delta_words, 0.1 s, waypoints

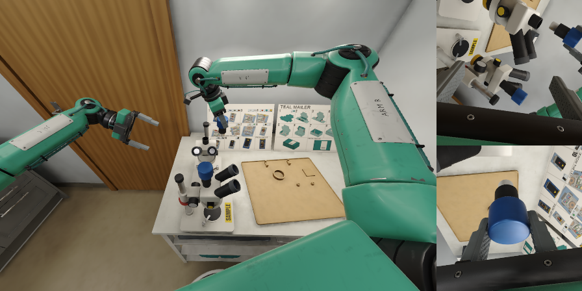R 23 337 513, 35 93 11, -22 -3 98, 46. L -269 364 449, 86 50 -3, 49 -83 25, 110. Base. Camera 691, 0 68 73, 100 0 0

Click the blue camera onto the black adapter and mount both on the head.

R left 67 up 25 near 10 ccw 1 close 11 L right 0 B500500500
